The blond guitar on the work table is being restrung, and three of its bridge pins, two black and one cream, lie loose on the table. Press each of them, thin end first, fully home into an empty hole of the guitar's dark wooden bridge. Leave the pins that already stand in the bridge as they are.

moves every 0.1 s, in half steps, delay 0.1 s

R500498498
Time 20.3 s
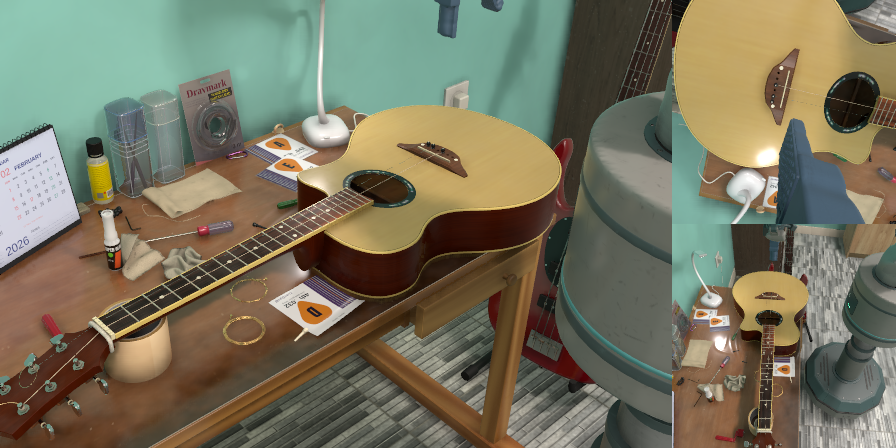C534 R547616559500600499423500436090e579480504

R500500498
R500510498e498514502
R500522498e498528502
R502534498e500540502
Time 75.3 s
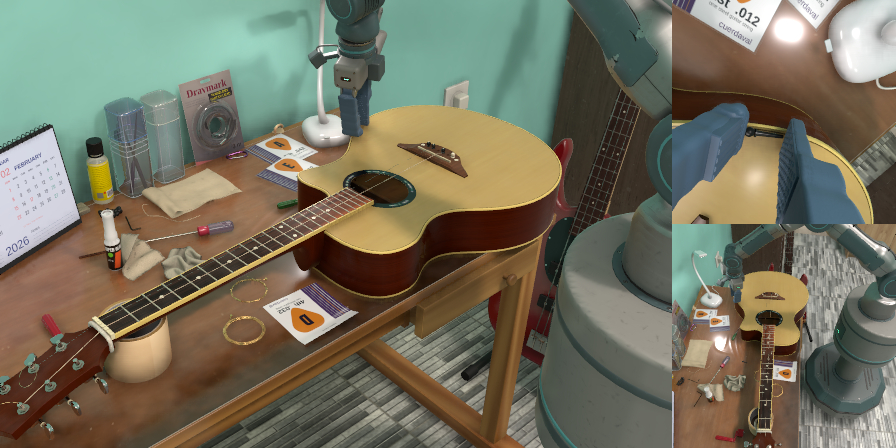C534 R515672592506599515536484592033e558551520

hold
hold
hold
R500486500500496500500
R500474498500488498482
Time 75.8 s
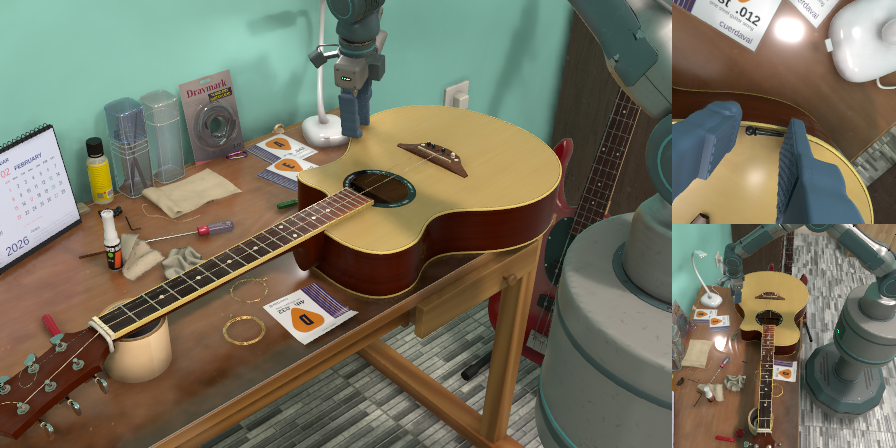C534 R515672591506599515536484592033e558551520

R497474492496458496500
R493484483491428491500
R491494481487412491500
R489496481486408493500
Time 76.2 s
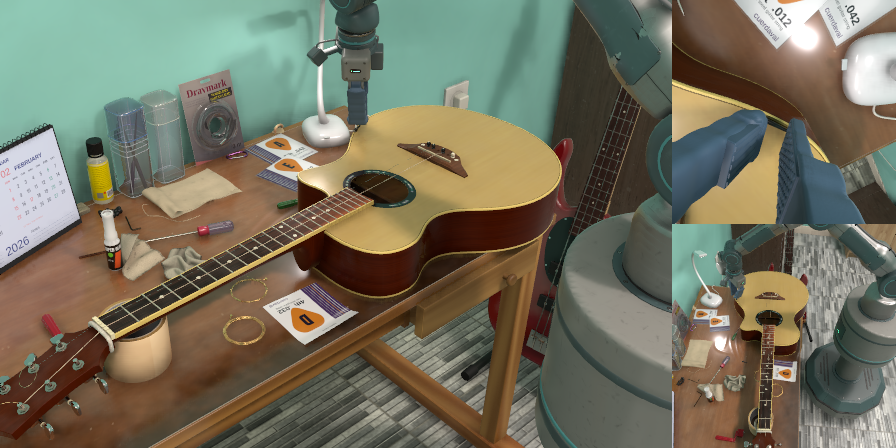C534 R514668590505599513508487599015e559549519

R491498481486406495500
R491498481488406497500
R491500481490406499500
R491500481490410499500
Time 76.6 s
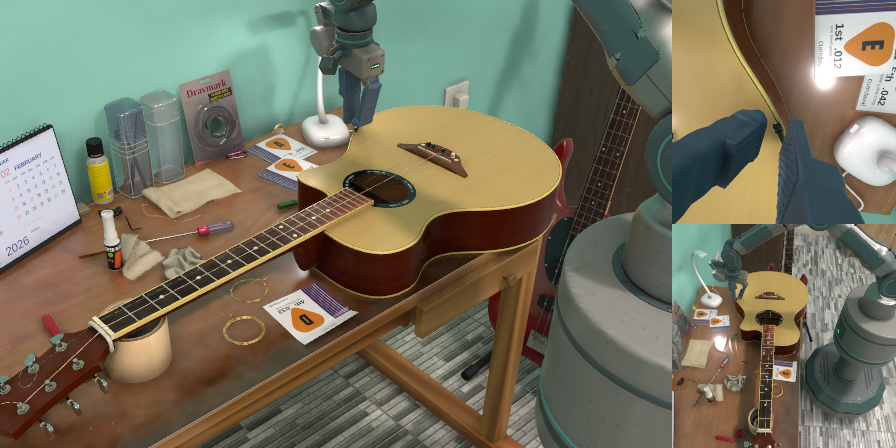C534 R512668586502600506444497582015e559550519

R491500483492430499500
R493502487494452502500
R497502492498474502500
hold
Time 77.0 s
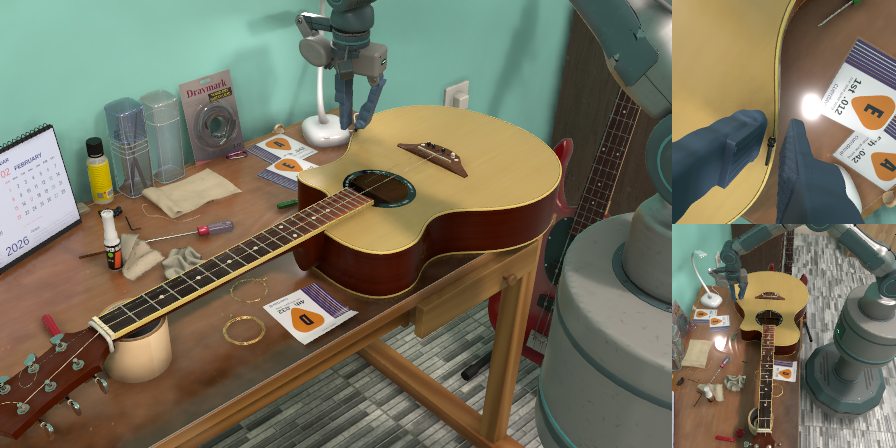C534 R510669583500600500409500541015e558550519

hold
hold
R504504500500498500500
R506512500500496500500
R504516500500496500500
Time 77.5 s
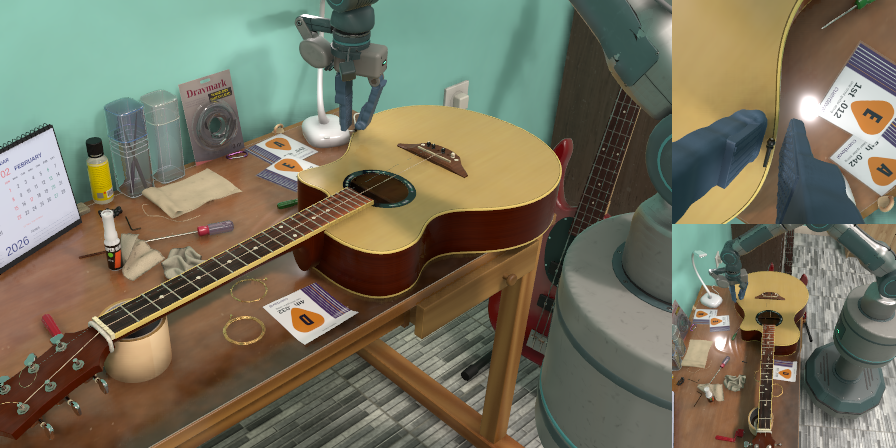C534 R510670583500600500408500539015e558551520

R502514498
R504512496
R506508496500500500496
R504506498
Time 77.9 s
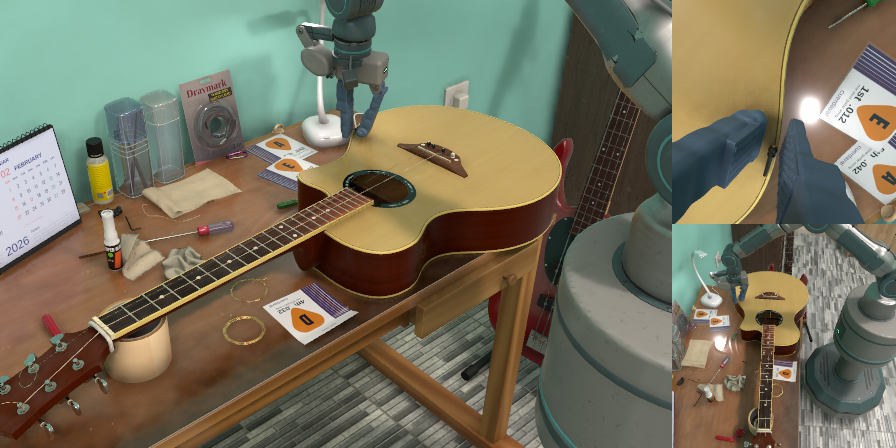C534 R511673583500600500407500537015e558552521

R502506498
R502506498
R502504498
hold
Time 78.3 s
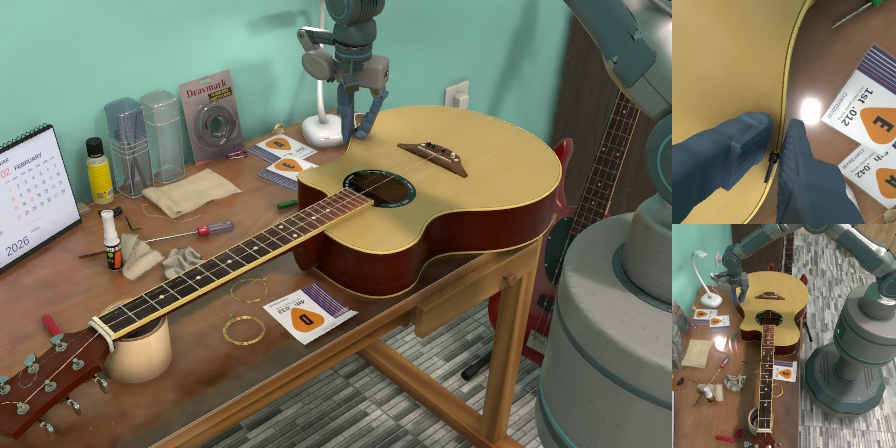C534 R511675583500600500407500537011e558553521

R502502498500500500497
hold
hold
R502498498500500500503
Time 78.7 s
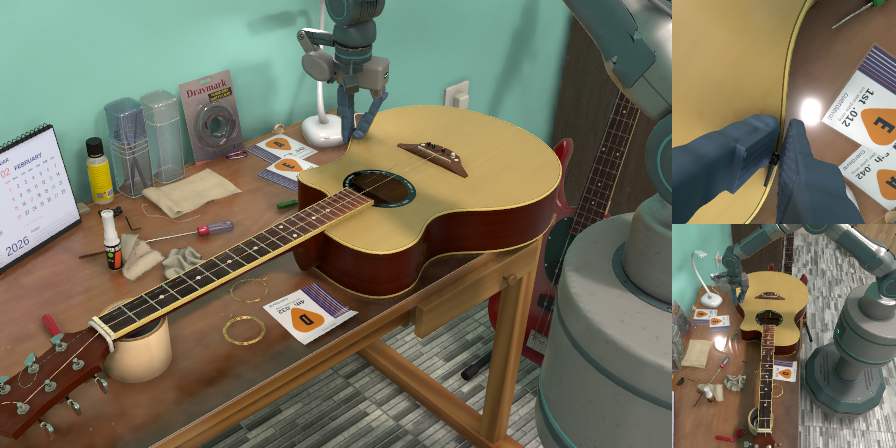C534 R511675583500600500407500537006e558553521

R502498498500500500497
hold
R502498498500500500497
hold
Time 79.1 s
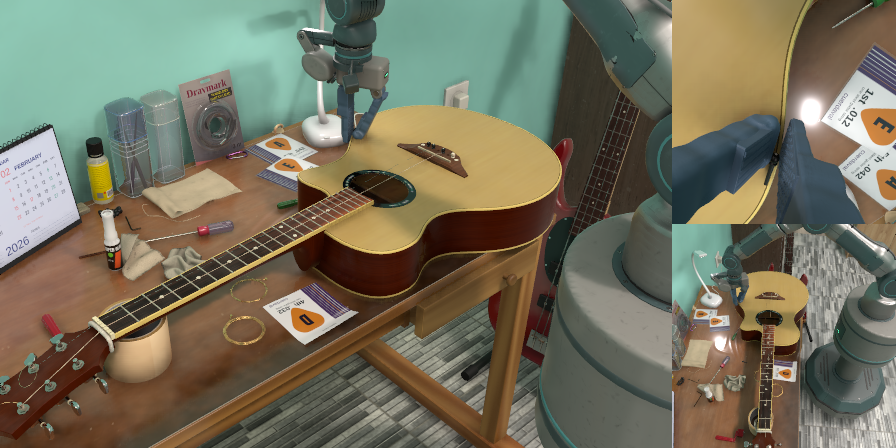C534 R511675583500600500407500537006e558553521

hold
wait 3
R502482500
R500464500498502500500
R500448498492504501500
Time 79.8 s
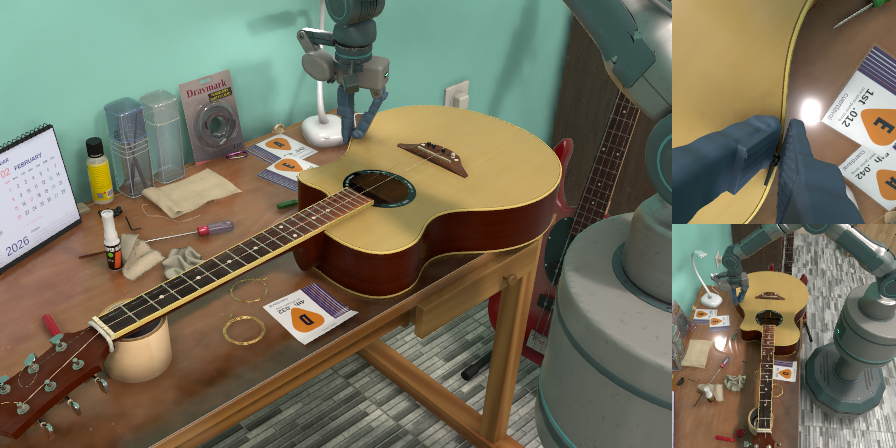C534 R511674583500600500407500537005e558553521

R503450492484508503500
R509456491478512502500
R517464485474512504500
R521472482471514506500
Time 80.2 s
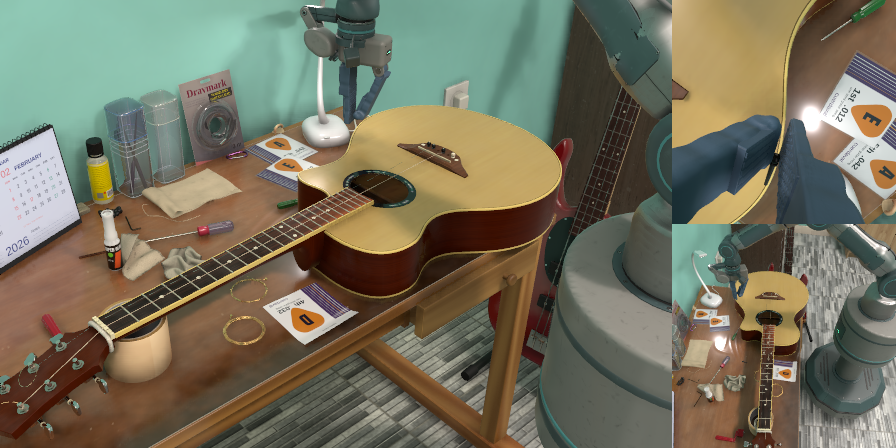C534 R512665582498599490409503542005e560551521

R526476480469514508500
R526482480469514510500
R526486480471516512500
R524490480471518514500
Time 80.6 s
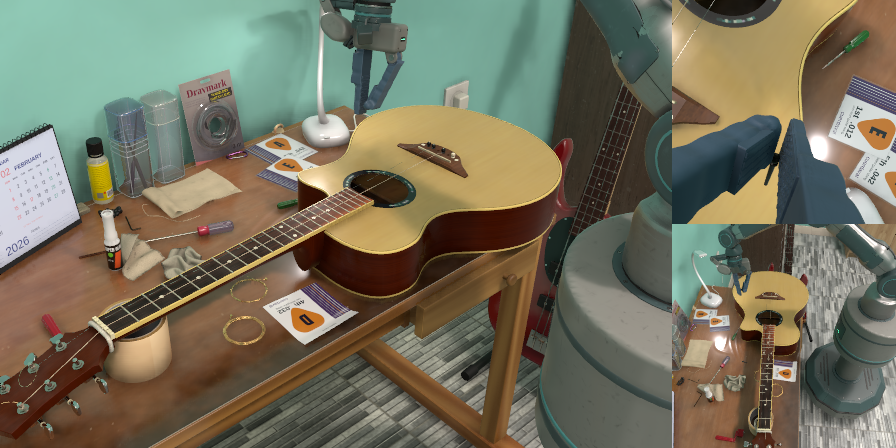C534 R516660578491595470414507550005e566552526

R524490480471518516500
R521490482473518516500
R521490484475518516500
R521492484477518518500
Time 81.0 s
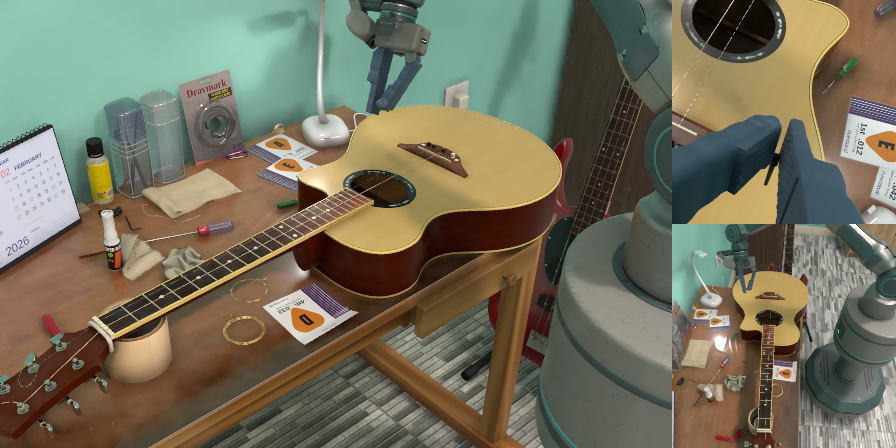C534 R521658574475585454420509559005e572553530

R521494484476520520500
R519494483478520520500
R519494483480520521500
R519494485482522521500
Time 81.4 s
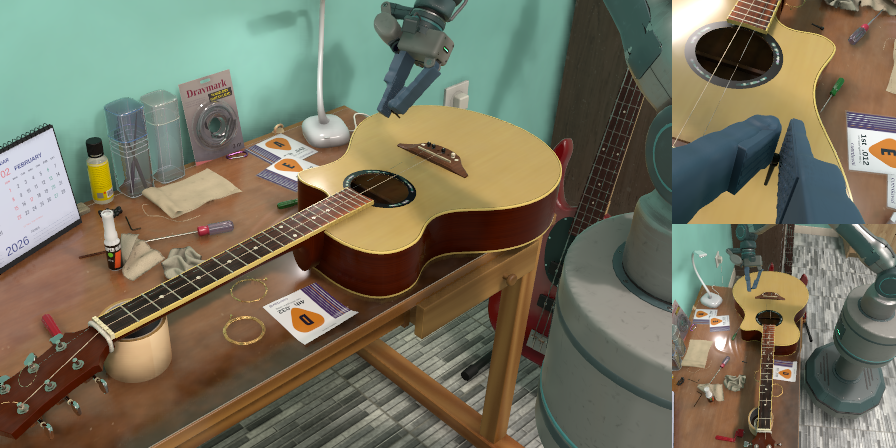C534 R525657571457572446428509569005e580554534

R519494485484524521500
R519496487486524521500
R519494487488524521500
R519494487488526521500
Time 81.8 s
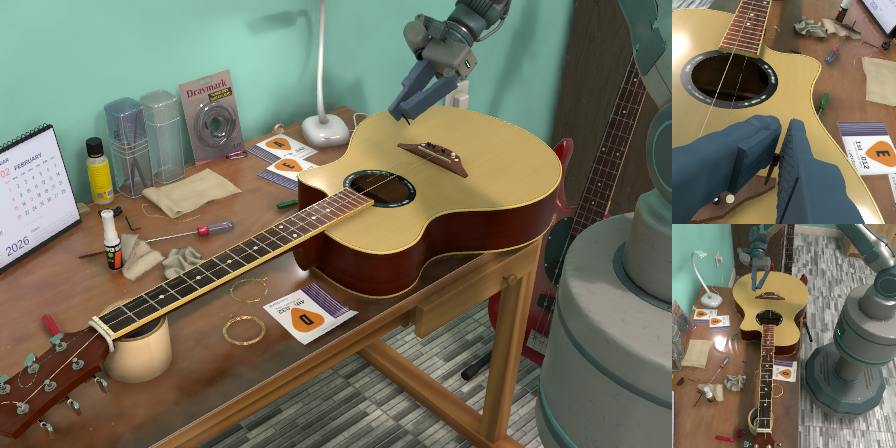C534 R529656569437557448440507579005e588553536

R519494487490526521500
R521496488492526521500
R521496490492528521500
R523494490495528520500
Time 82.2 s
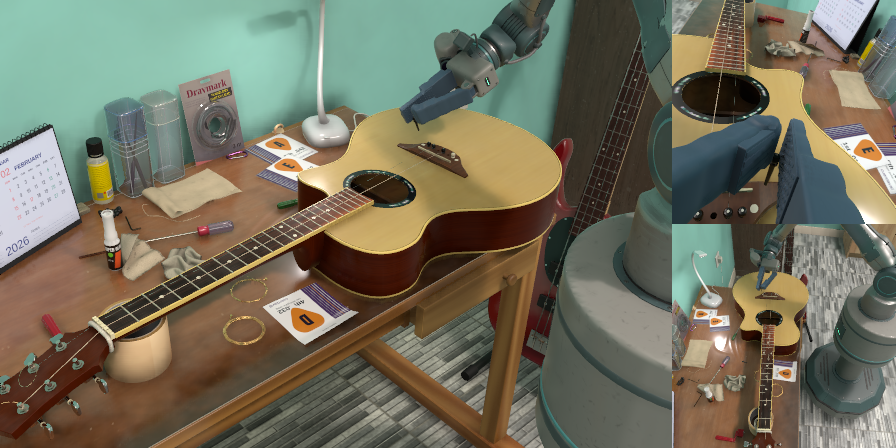C534 R533655567420543458455504589005e595552536

R523494488497528518500
R525494488497530518500
R527496488499530518500
R529496488499530516500
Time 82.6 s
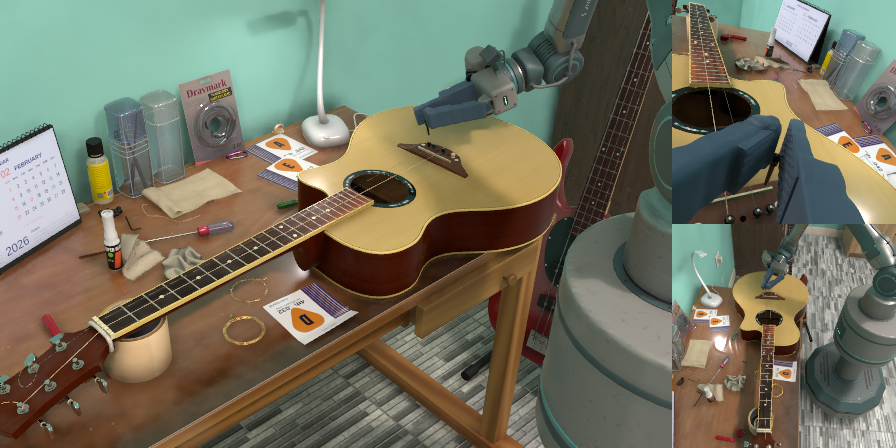C534 R538655565409531473473502596005e602550537

R529496488501528514500
R527502488501524512500
R523508488501520508500
R515516491502514506500
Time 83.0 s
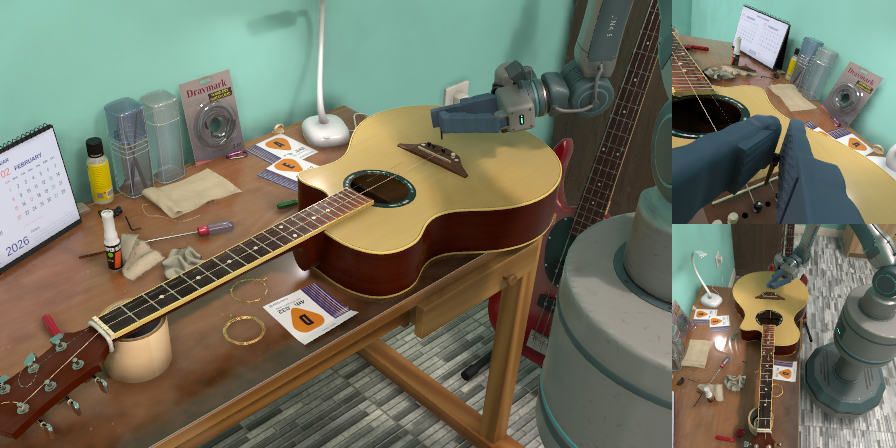C534 R544655563402520496496500600005e608551537

R508522495
R502522496
R500514498
hold
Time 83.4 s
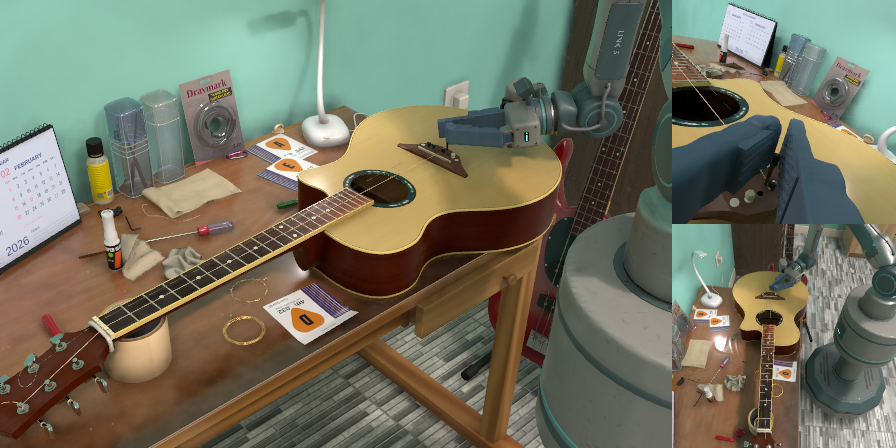C534 R547659562401517502502499600005e610555540

R500500498
hold
hold
R500500498
R500504498
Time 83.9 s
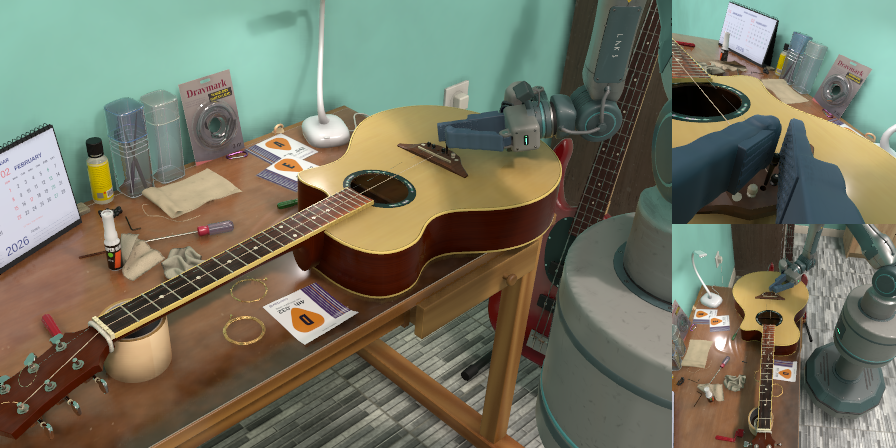C534 R547660562401517502502499600005e610556541

R500506498
R498504498
R498508498
R498510496
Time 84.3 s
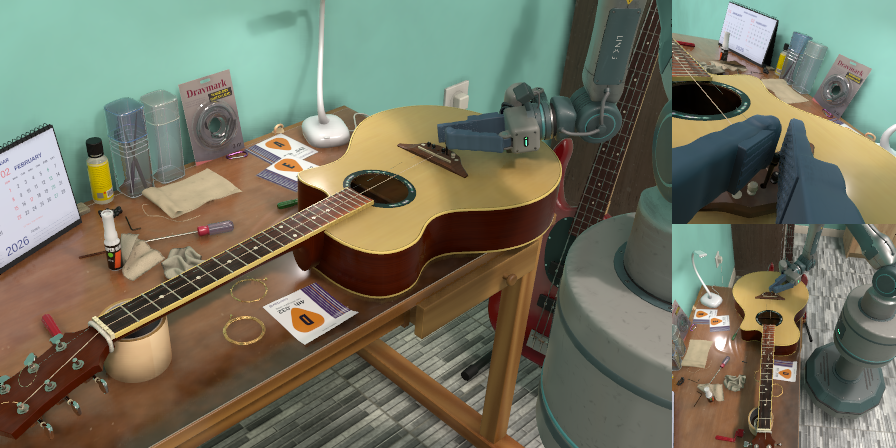C534 R547661562401517502502499600005e610557541

R500512496
R502514496
R502514496
R502512496
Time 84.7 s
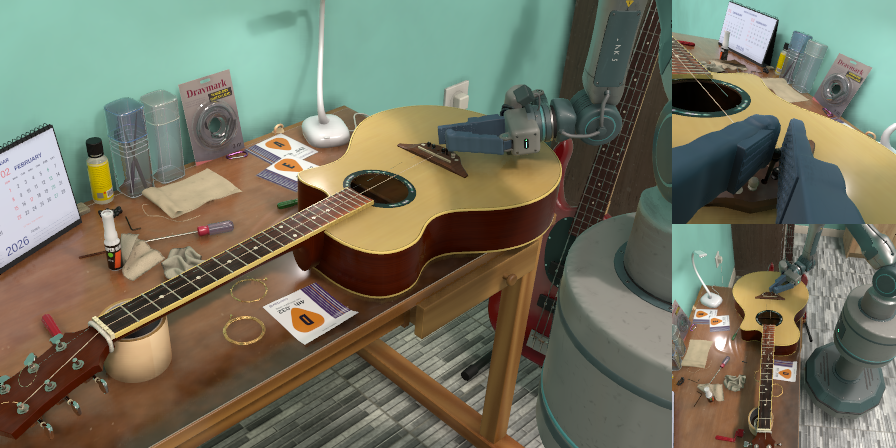C534 R547662562401516502502499600006e611558542

hold
hold
hold
R500502496
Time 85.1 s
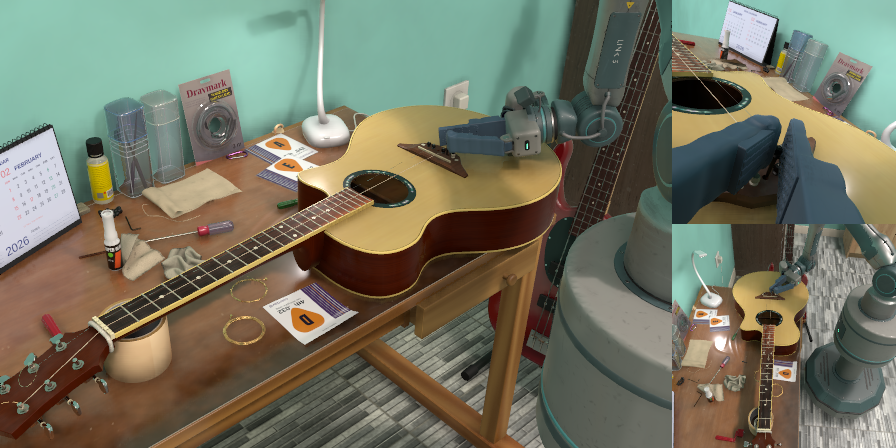C534 R547663562401516502502499600005e611559542

R500496496
R502496496
R504496496
hold
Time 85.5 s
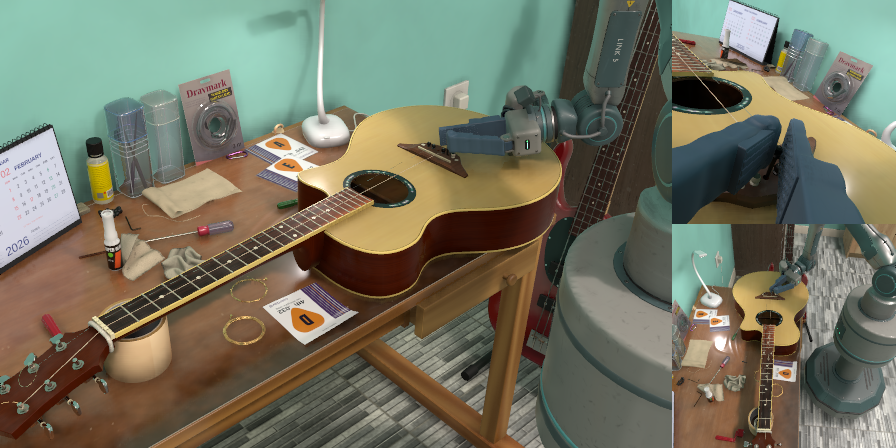C534 R547662562401517502502500600005e611558542

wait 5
R498498498
hold
R498500498
R498502498
R498504498
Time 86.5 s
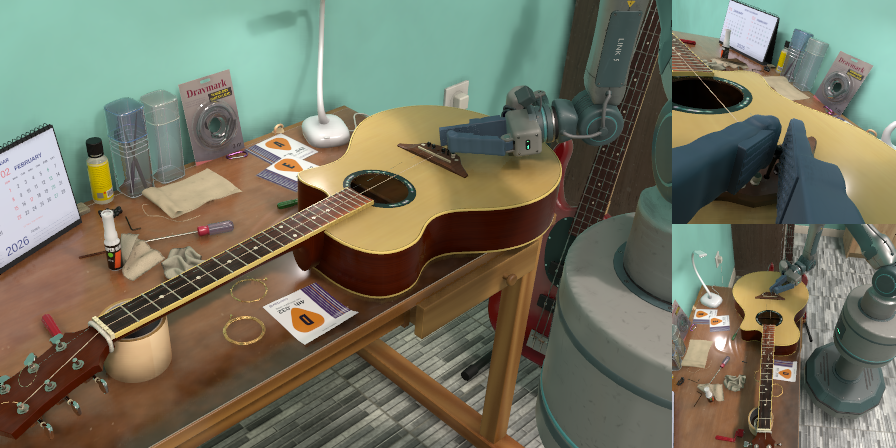C534 R548663561401517502502499600005e611558542

R500504498
R500502498
R500500498
hold
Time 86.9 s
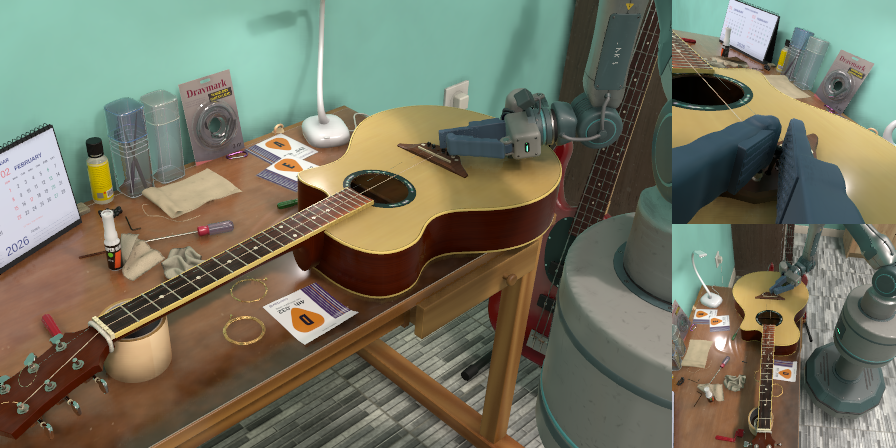C534 R547664561401517502502499600005e611559542

hold
R500500496
R500502496
hold
hold
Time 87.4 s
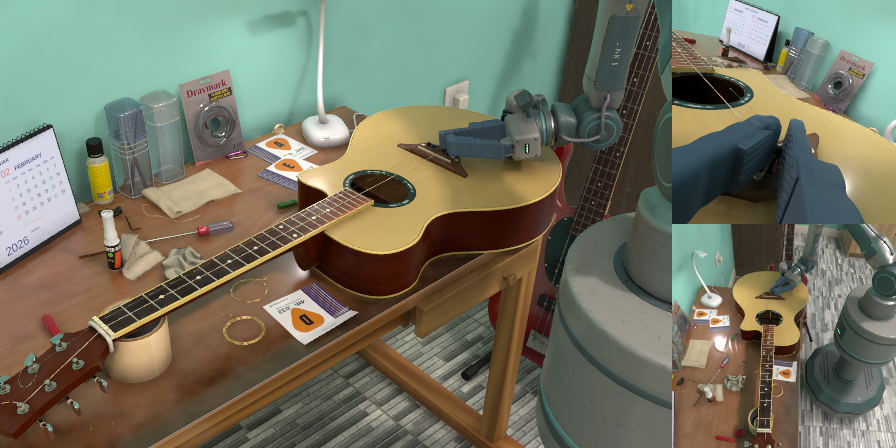C534 R547664561401517502502499600005e611559542

hold
R500500496500500498510
hold
R500500496500500500500
hold
R500500498
